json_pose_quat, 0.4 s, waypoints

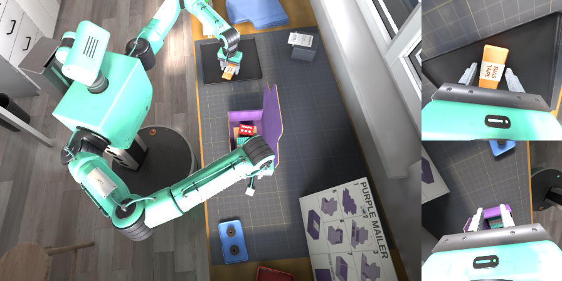R 677 -117 221, -1 0 -100, -96 -28 1, 38. L 412 451 20, 0 0 -100, -100 7 0, 67. Base. Camera 700 -398 1101, -21 37 -90, 94 33 -8
{"right": {"position": [0.677, -0.117, 0.221], "rotation": [0.003, 0.799, -0.601, -0.006], "gripper": 0.038}, "left": {"position": [0.412, 0.451, 0.020], "rotation": [0.002, 0.682, -0.732, -0.001], "gripper": 0.067}, "base": [0.000, 0.000, 0.000]}

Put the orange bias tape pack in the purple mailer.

{"left": {"position": [0.412, 0.452, 0.020], "rotation": [0.003, 0.682, -0.732, 0.000], "gripper": 0.060}}
